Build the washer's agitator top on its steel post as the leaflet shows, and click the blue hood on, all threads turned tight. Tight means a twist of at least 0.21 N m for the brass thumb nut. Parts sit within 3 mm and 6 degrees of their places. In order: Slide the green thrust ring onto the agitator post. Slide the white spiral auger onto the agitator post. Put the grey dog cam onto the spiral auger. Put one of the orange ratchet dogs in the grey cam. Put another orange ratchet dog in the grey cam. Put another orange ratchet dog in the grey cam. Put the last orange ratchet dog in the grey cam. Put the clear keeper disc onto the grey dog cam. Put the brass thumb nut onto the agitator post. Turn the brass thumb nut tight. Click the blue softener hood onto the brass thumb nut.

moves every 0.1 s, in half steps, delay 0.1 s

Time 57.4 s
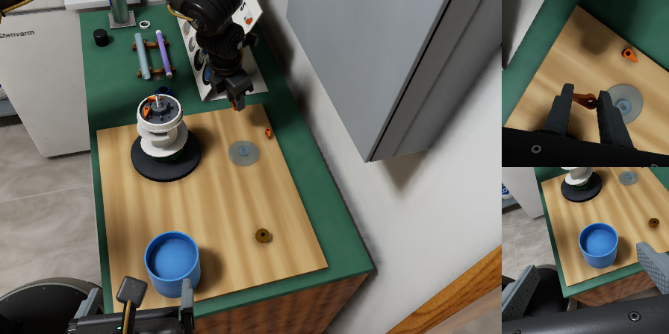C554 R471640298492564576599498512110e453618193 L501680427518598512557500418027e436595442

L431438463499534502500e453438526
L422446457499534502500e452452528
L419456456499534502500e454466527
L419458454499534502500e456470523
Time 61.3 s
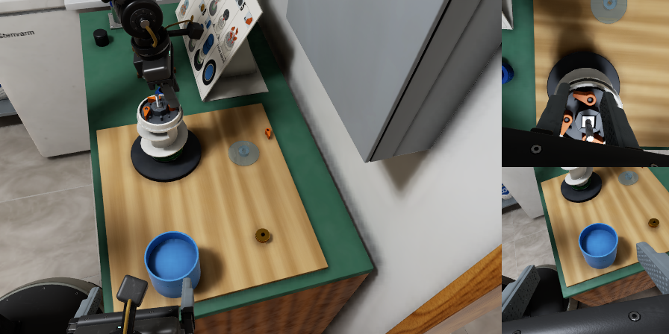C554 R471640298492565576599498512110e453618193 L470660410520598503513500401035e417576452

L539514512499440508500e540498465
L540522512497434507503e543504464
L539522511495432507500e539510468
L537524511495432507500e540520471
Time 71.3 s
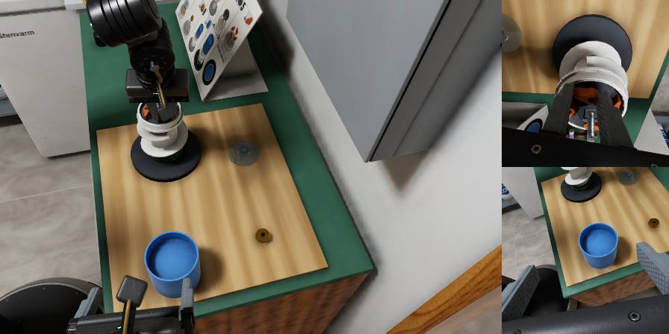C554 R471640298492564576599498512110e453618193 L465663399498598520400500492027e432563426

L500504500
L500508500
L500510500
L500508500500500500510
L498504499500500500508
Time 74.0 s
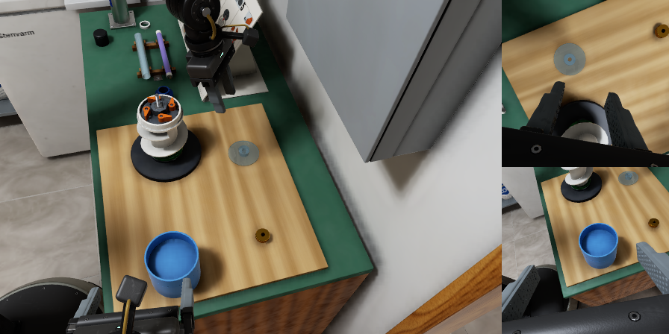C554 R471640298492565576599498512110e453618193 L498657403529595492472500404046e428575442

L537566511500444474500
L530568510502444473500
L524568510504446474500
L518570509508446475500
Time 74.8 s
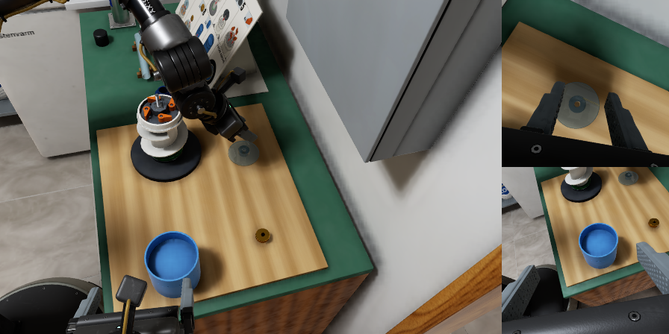C554 R471640298492565576599498512110e453618193 L510685408553578533552500415046e446595427

L498544504511468489500
L497534501507480494500
L497520501
hold
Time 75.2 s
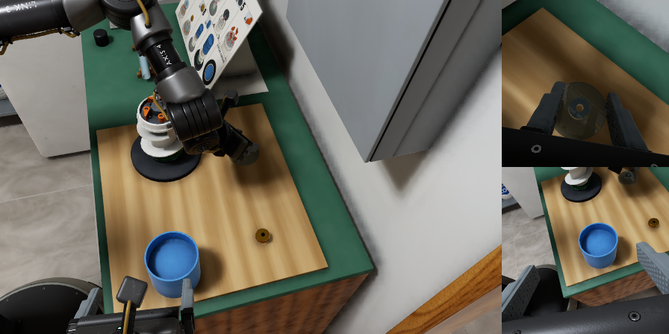C554 R471640298492564576599498512110e453618193 L510695409549571550571500430046e454605414

L500500500501500498500
hold
hold
L498514499
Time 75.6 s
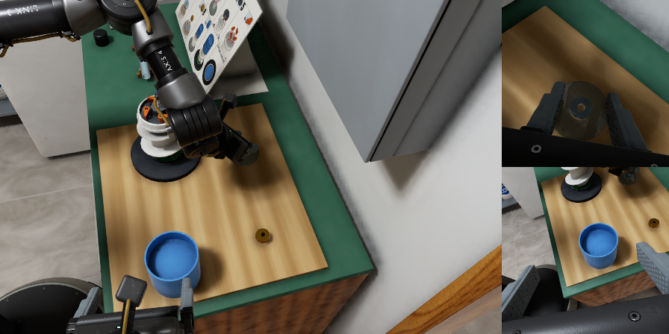C554 R471640298492565576599498512110e453618193 L510696409549571551572500431046e454606413

L498526499
L498530499
L500526500
L500514500
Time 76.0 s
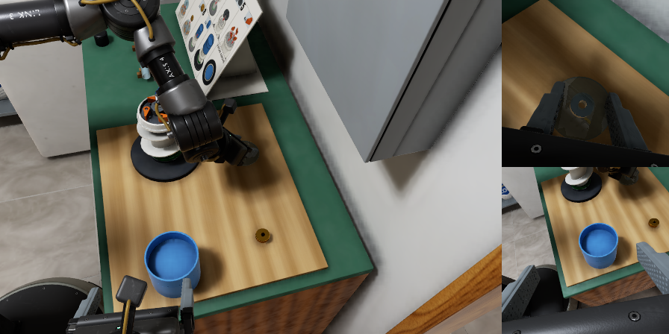C554 R471640298492565576599498512110e453618193 L510700409549571551572500431046e454609412

L500504500
hold
L498500499500500500460
L500500500500500500460
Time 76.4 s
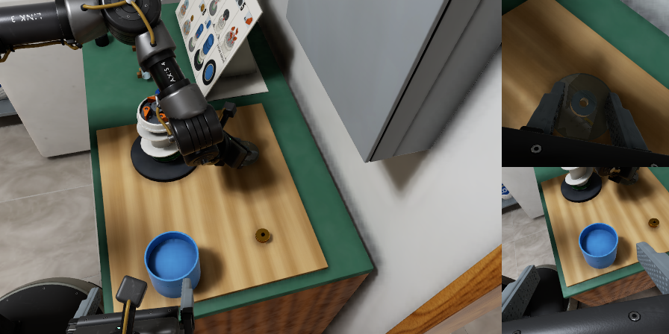C554 R471640298492564576599498512110e453618193 L510702409549570551572500431046e454611412

L500500500500500500460
L500500500500500500469
hold
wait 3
L500476500500502500500
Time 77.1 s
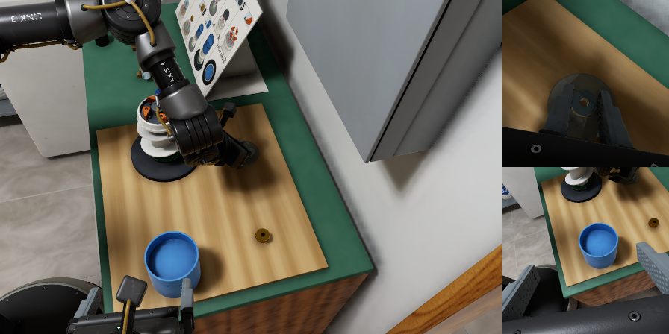C554 R471640298492564576599498512110e453618193 L510702409549570551572500431026e454611412

L500450500500506500500
L499430497499522502500
L497422497499538502500e466424562
L492414494500548500500e449432587
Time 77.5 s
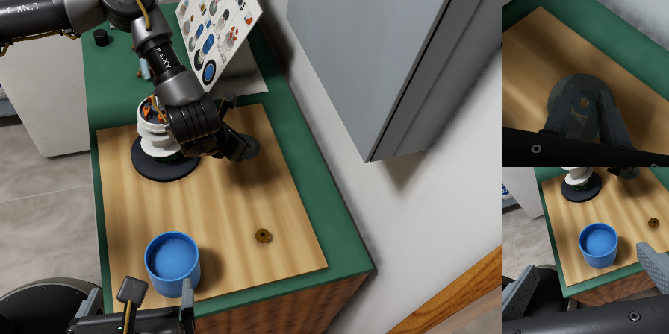C554 R471640298492564576599498512110e453618193 L510693409553571547567500425026e452604417

L483410493500552500500e433450606
L474410494500554500500
L466412494498554499500
L454418492498554499500
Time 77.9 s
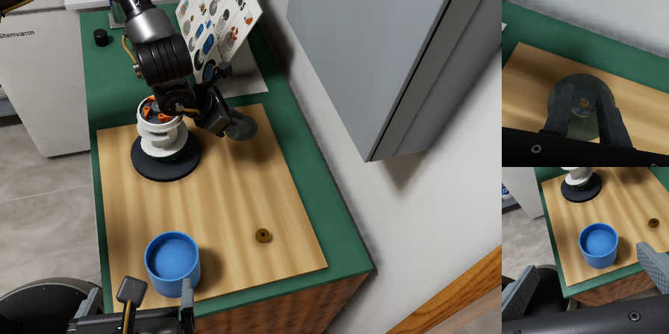C554 R471640298492564576599498512110e453618193 L506674407566571525535501406026e439591437

L445424492500554500500
L436432493500554500500
L429438495497554501500
L422446494497554501500
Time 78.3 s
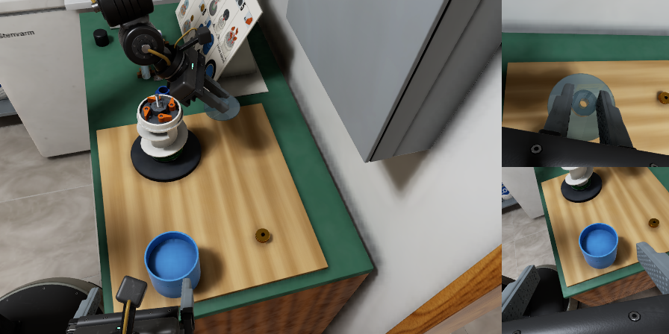C554 R471640298492564576599498512110e453618192 L495658406571571498496501400026e416587458

L415450495500556500500
L411456496500556500500e387526549
L411464496499554502500
L418484494499550502500
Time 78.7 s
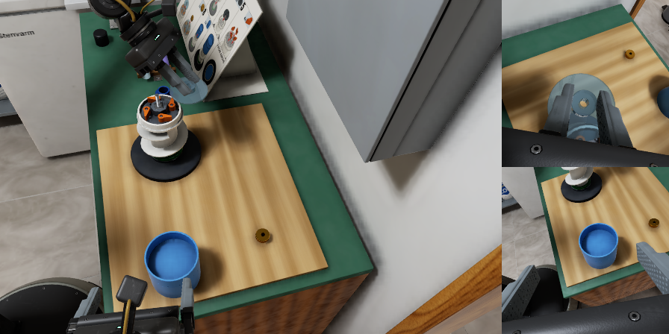C554 R471640298492564576599498512110e453618193 L477647405564571470457501410026e391592471

L431504495499542502500
L458522498499528502500
L483532499499516502500
L497526501
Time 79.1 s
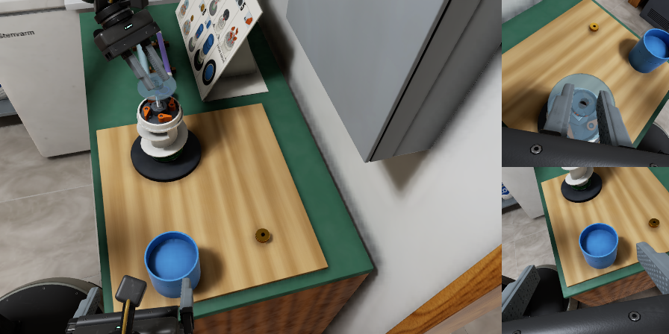C554 R471640298492564576599498512110e453618193 L463647404552571453433501426026e378599475

hold
hold
L498498499
hold
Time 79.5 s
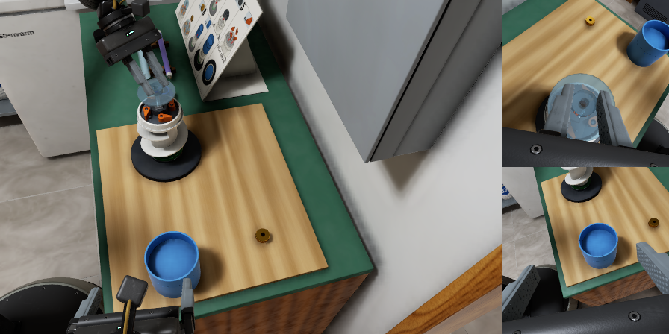C554 R471640298492565576599498512110e453618193 L462650404551571451431500428026e377601475

L500504500
L500508500
L500508500
L500508500
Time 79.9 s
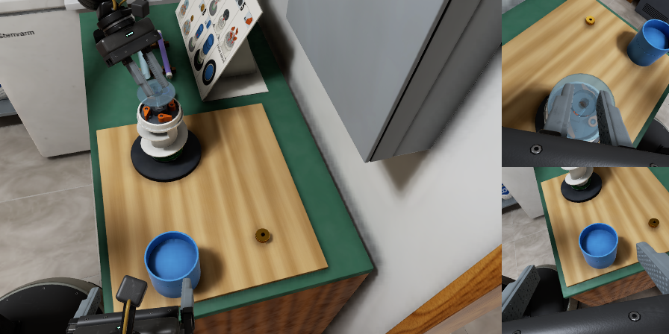C554 R471640298492565576599498512110e453618193 L462651404551571451431500428026e377601475

L500508500
L498510499
hold
hold
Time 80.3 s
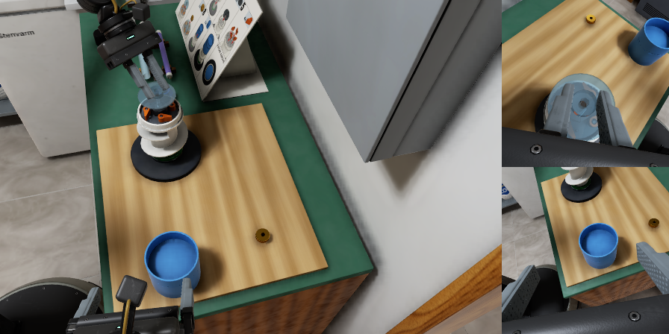C554 R471640298492565576599498512110e453618193 L462653404551571451431500428026e378601475

hold
L500506500
L500516500
L500524500
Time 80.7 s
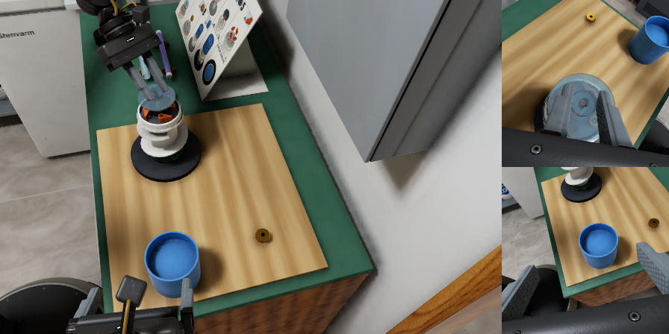C554 R471640298492564576599498512110e453618193 L462654404551571451431500428026e378602475

L500526500
L500522500
L500518500500500500516
hold
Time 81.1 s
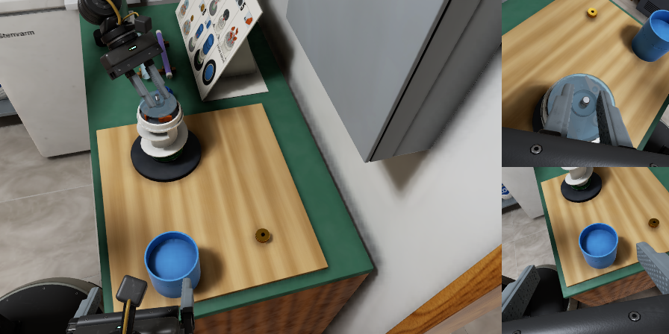C554 R471640298492565576599498512110e453618193 L462659404551571451431500428026e378603476

hold
hold
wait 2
L500474500
L503452497500498500500e502476496
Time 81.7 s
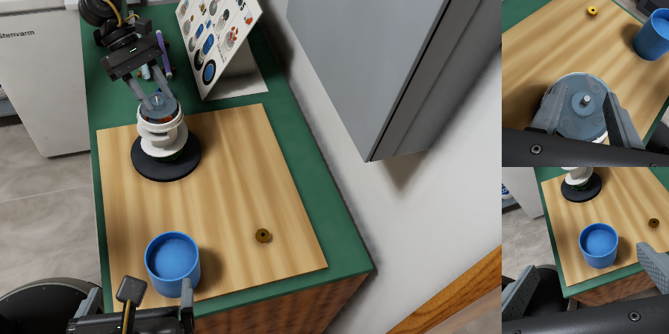C554 R471640298492565576599498512110e453618193 L462660404551571451431500428042e378604476

L519460484505486504500
L540486467509472510500
L558512453511458515500
L568528446512452518503
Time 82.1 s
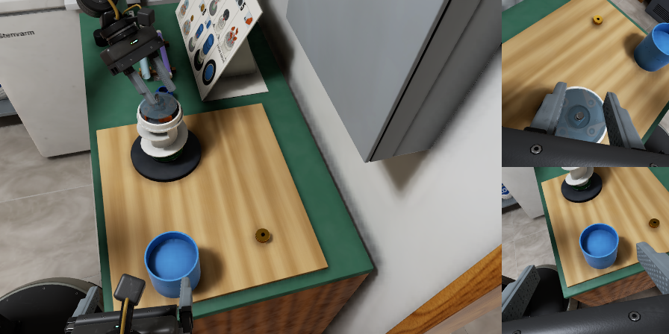C554 R471640299492565576599498512110e453618193 L466653401553574459438500421042e386595473

L569536442511448520500
L567538441509446521500
L566536439508446523500e643446351
L569536437505444524500e625464344
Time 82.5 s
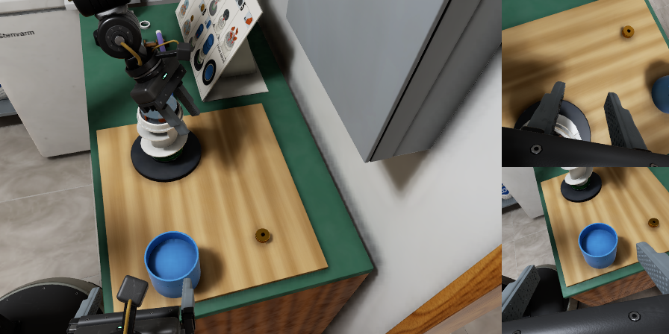C554 R471640298492565576599498512110e453618193 L481660389551584485472500404045e420580452

L569538438503444525500e605488351
L565540436500444526500
L563540435496444524503
L563542435495444522500
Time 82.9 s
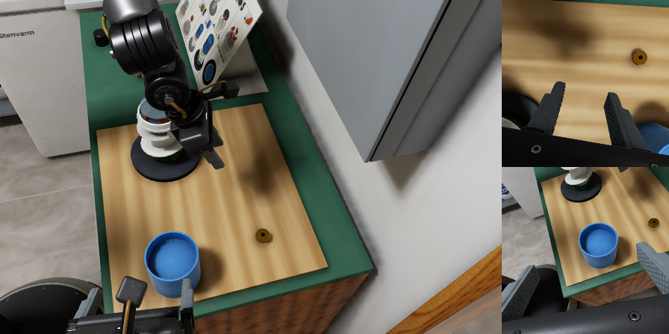C554 R471640298492564576599498512110e453618193 L496668375536593505513500401045e444577420

L563546435493444521500
L559550436489446521500
L555558440487446521500
L550562447487450516500e519580376
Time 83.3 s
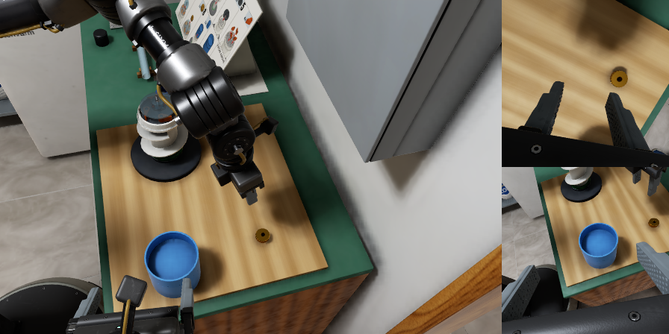C554 R471640298492565576599498512110e453618193 L509678361516598510552501415048e456589392

L537564457487454512500e507576395
L527562470487460510500
L517552485491472507500
L509540493493484501500
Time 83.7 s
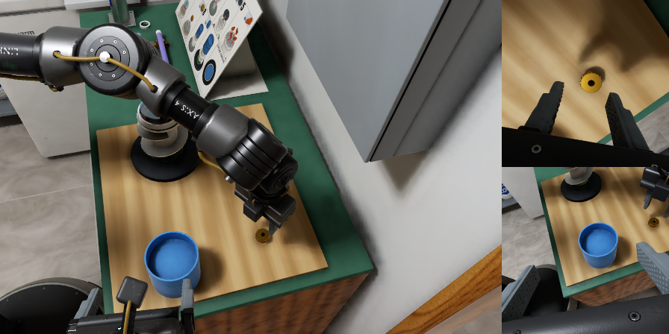C554 R471640298492565576599498512110e453618193 L518692351501600503578501438048e458607368

L504524500496492500500
hold
hold
hold
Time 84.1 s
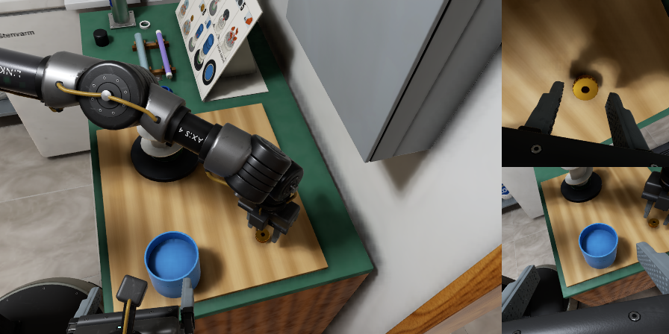C554 R471640299492565576599498512110e453618193 L519698350500600500583500444048e458614364

L500512500
L500524500
L500530500
L500524500
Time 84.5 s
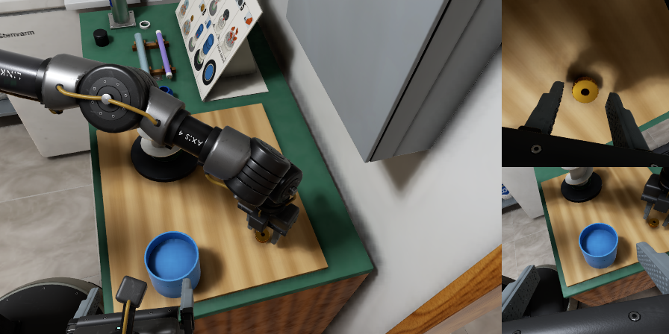C554 R471640298492564576599498512110e453618193 L519700350500600500583500444048e458616364

L500514500
hold
hold
L500500500500500500460
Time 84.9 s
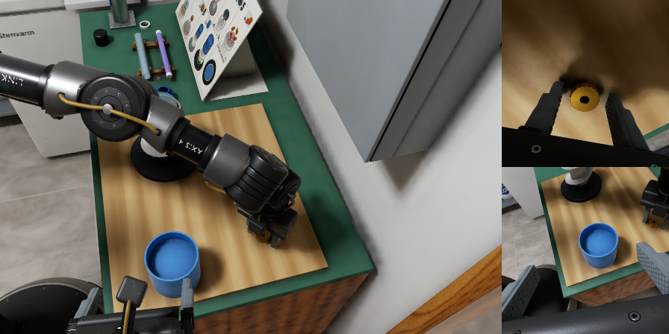C554 R471640298492564576599498512110e453618193 L519704350500600500583500444048e457619363

L499500502500500500460
L498500499500500500460
L500498500500500500460
hold
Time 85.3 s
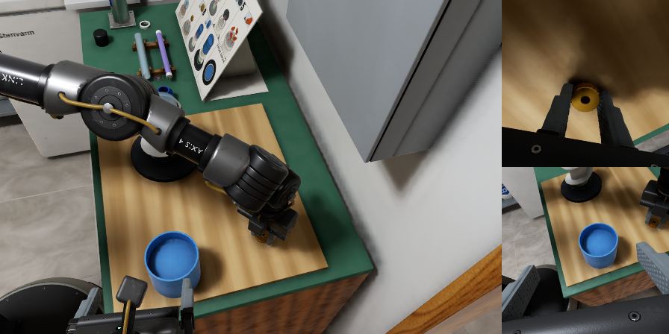C554 R471640298492564576599498512110e453618193 L519704350500600500583500444028e457619363

hold
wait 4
L497476501500498500500
L494454504500494500500
L483446519500478500500
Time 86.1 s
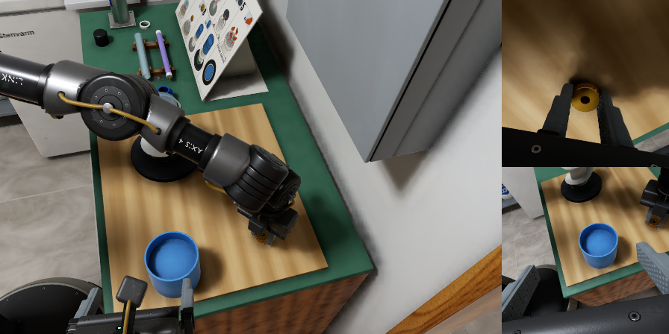C554 R471640298492564576599498512110e453618193 L519702350500600500583500444028e457618364

L467446532500460500500
L453440546500446500500e505434625
L442436556500440500500e492422629
L436436560499434502500e480424622
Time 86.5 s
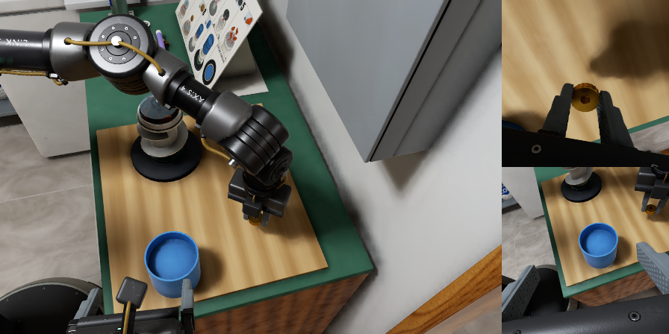C554 R471640298492564576599498512110e453618193 L513690356501600500595500468028e459605382

L434440561499432502500e471424603
L434442561499432502500e465428591
L433444563499432502500e458432587
L433444563498432504500e456442581
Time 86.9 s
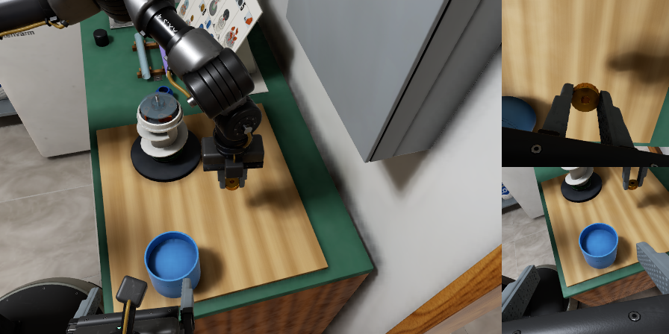C554 R471640298492564576599498512110e453618193 L499677369501600500599499517028e453589406

L432444565498432504500e451446577
L433444563499432502500e446450573
L433444563501432503500e441454569
L433444563501432503500e436450562
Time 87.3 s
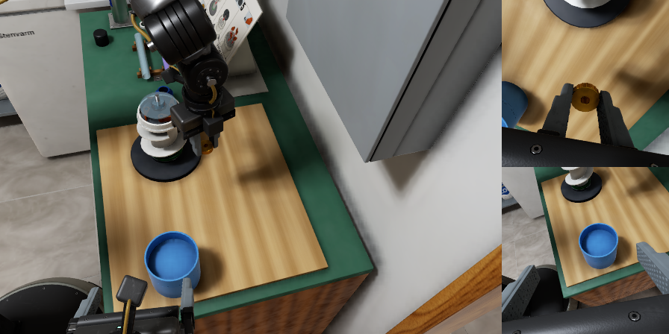C554 R471640298492564576599498512110e453618193 L485665382501600500579499562028e442577423

L433446563499432502500e432456561
L436446562499434502500e429456557
L436448560499436502500e428458548
L445456551501446503500e438470540
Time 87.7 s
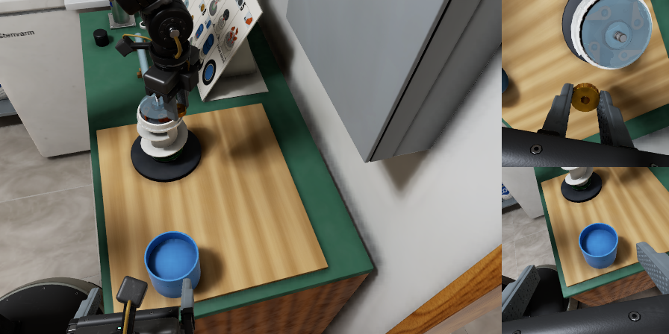C554 R471640298492564576599498512110e453618193 L471653395501600500540499592028e427567437

L455466540500456504500e451484534
L468478530499466502500
L481488520499478502500
L489496511501490503500
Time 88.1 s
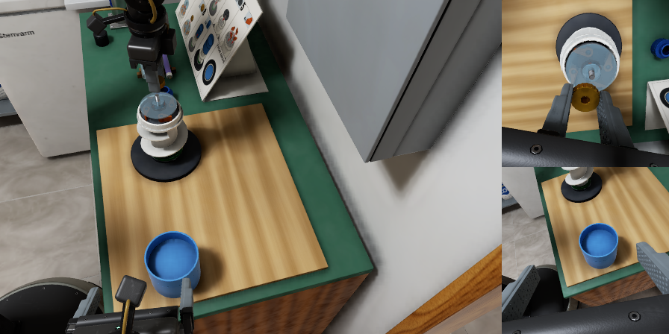C554 R471640298492564576599498512110e453618193 L462645404501600500507500600028e416563444

L497498503
hold
hold
L500516500
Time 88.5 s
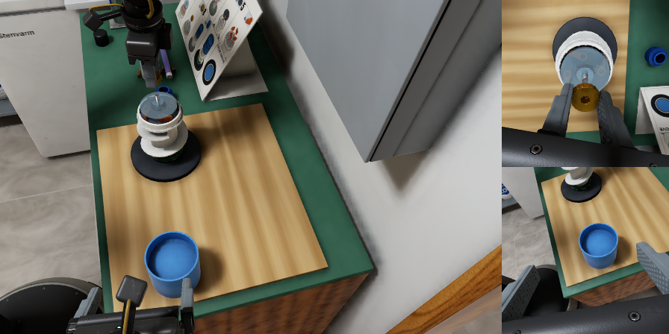C554 R471640298492564576599498512110e453618193 L461644405500600500502500600028e415563445

L499530502
L499536502
L500532500
L500524500
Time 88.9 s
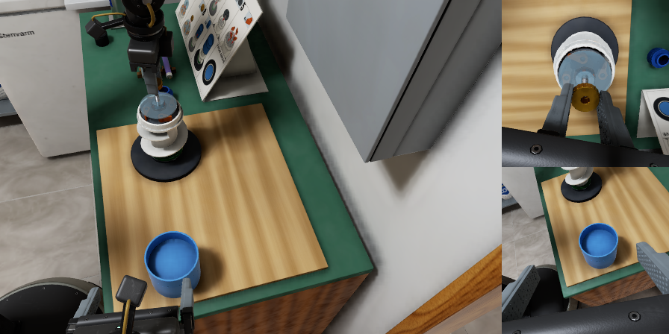C554 R471640298492565576599498512110e453618193 L460650406499600500503500600028e417566446

L498514499
L498510499
L500508500
L500506500
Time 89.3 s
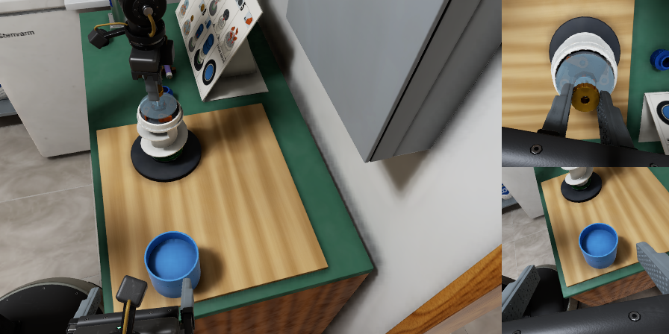C554 R471640298492564576599498512110e453618193 L460654405500600500503500600028e418568447

hold
hold
hold
L500504500
L500508500
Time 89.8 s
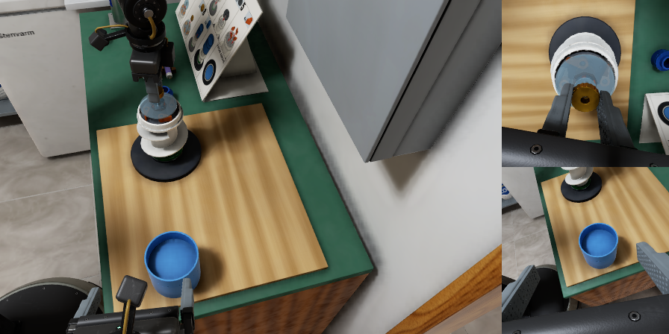C554 R471640298492564576599498512110e453618193 L460654405499600500503500600028e418569447

L500510500
L500508500500506500500
L500504500500542500500e498496499
L498502499500580500500
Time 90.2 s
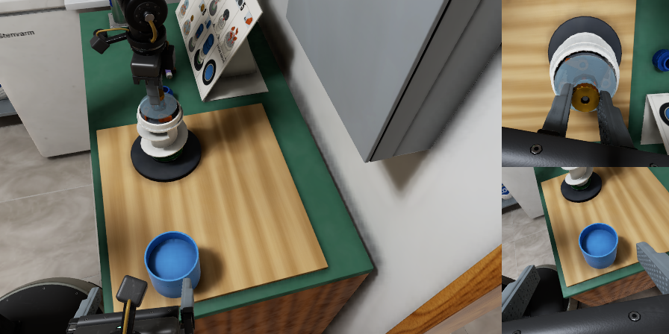C554 R471640298492565576599498512110e453618193 L461656406499600500504500600028e419570447

L498502499500600500500
L498502499500604500500e496492498
L498502499500604500500
L498502499500604500500
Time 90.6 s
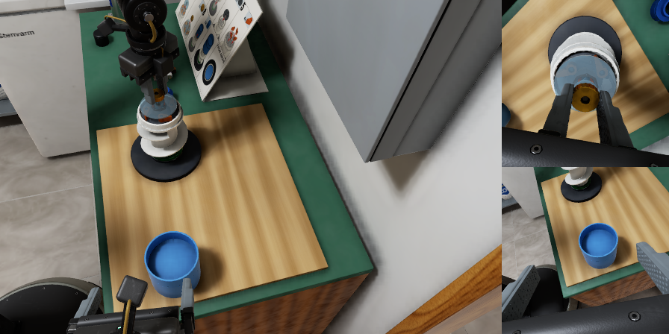C554 R471640298492565576599498512110e453618193 L461656406500600501566500576027e418568446

L498502499500604500500e497494497
L499502502499604502500
L500502500499604502500
L500502500500604500500e500492496
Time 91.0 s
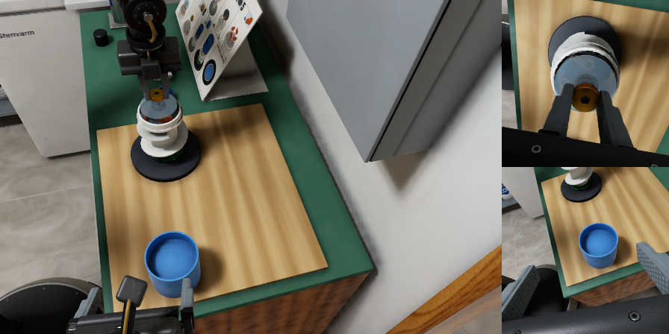C554 R471640298492565576599498512110e453618193 L461656406500600500600500508027e418567446

L500502500500602500500
L500502500499604502500
L500502500499604502500
L500502500500604500500e503508503
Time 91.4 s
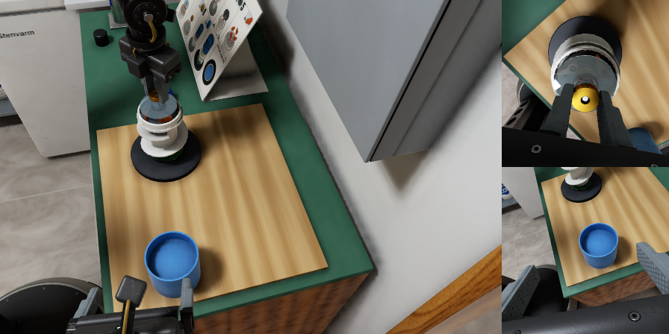C554 R471640298492564576599498512110e453618193 L461656406500600500577500436027e418566445

L500502500500604500500
L500502500500604500500
L500502500500604500500
L500502500500604500500e500494494
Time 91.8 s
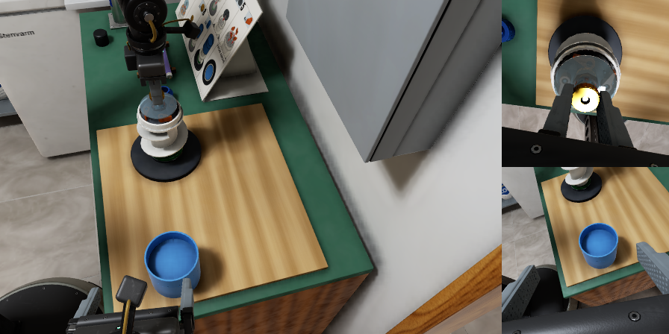C554 R471640298492564576599498512110e453618193 L461656406500600500511500401027e418567446

L500502500500604500500
L500502500502604501500
L500502500502604501500e504508502
L500502500500602500500
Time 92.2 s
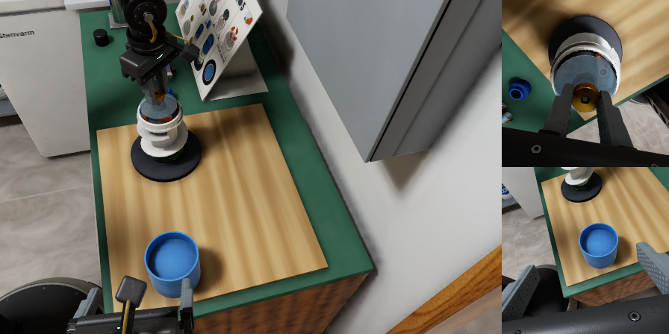C554 R471640298492564576599498512110e453618193 L461656405500600500438500422027e418566445

L500502500500604500500
L498502499500604500500
L498502499500602500500
L498502499500602500500e500492496
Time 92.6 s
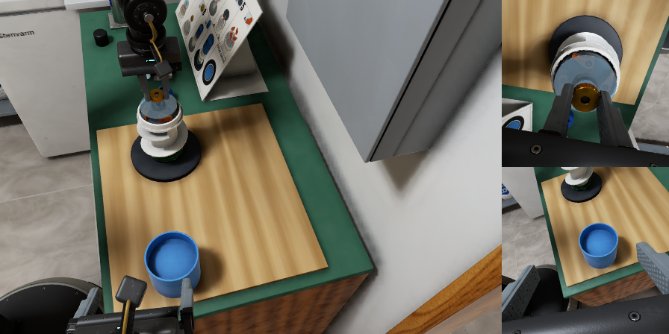C554 R471640298492564576599498512110e453618193 L461657405500600500401500487027e418567445

L498502499500604500500
L498502499500598500500
L498502499500562500500
L500502500500522500500
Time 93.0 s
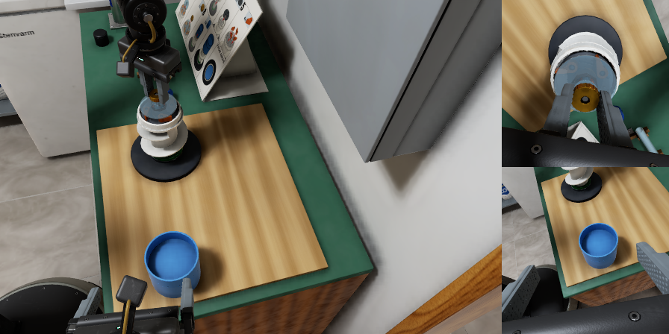C554 R471640298492564576599498512110e453618193 L461657405500600500419500558027e418565445

hold
hold
L500502500500500500512
hold
hold
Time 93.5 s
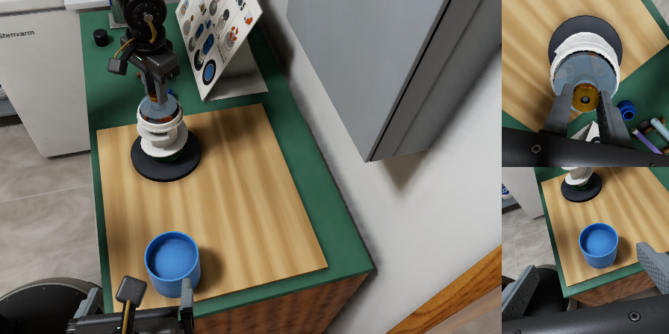C554 R471640298492564576599498512110e453618193 L461657405500600500425500566027e418565445

L500502500500498500500
L500500500500492500500
L500498500500456500500e499496497
L500498500500418500500
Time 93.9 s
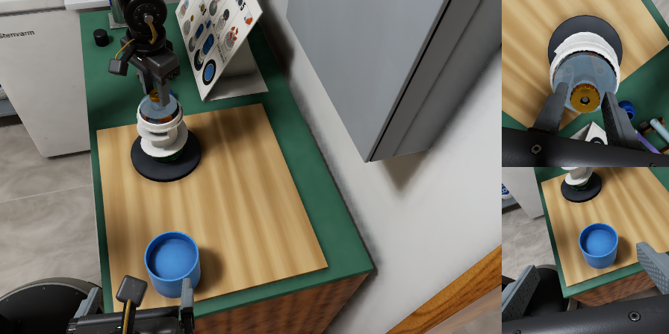C554 R471640298492565576599498512110e453618193 L461657405500600500424500565039e418566445

L500500500500400500500
L500500500500396500500
L499500502500396500500e501504503
L500500500500398500500
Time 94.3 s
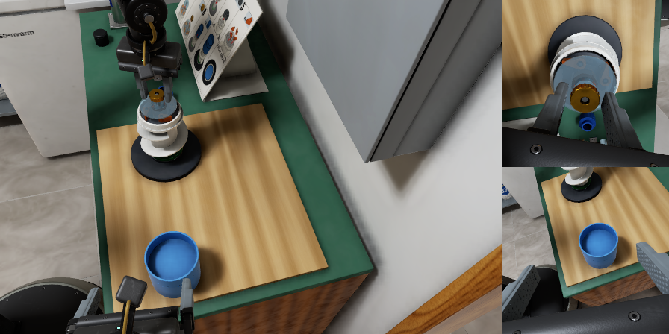C554 R471640298492564576599498512110e453618193 L461657405500600500400500502039e418567445

L498500499501396498500
L500500500501396498500
L499500502500396500500e501506503
L500500500500396500500
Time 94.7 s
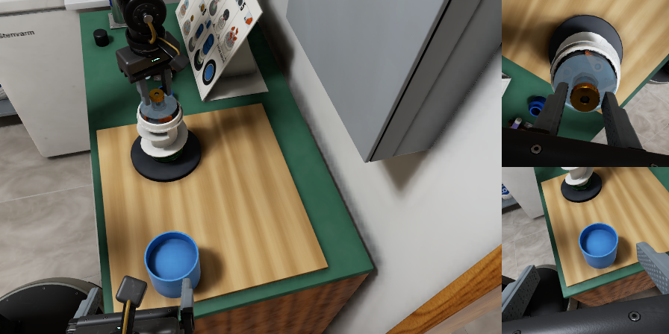C554 R471640298492564576599498512110e453618193 L461657406500600500434500425039e418568446

L500500500500396500500
L498500499500396500500e499504502
L500500500500398500500
L500500500500398500500
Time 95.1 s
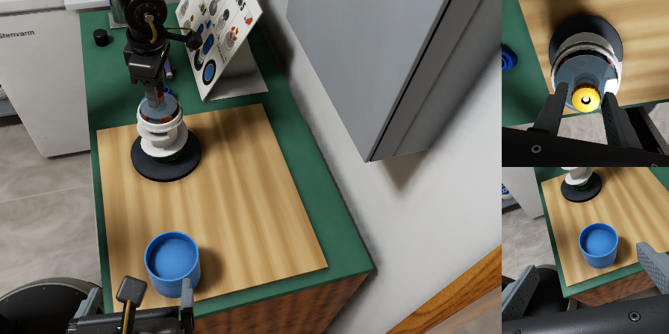C554 R471640298492565576599498512110e453618193 L461657406500600500495500400039e419569447

L500500500500396500500e501504503
L500500500500396500500
L500498500500398500500
L498500499500396500500e502504501
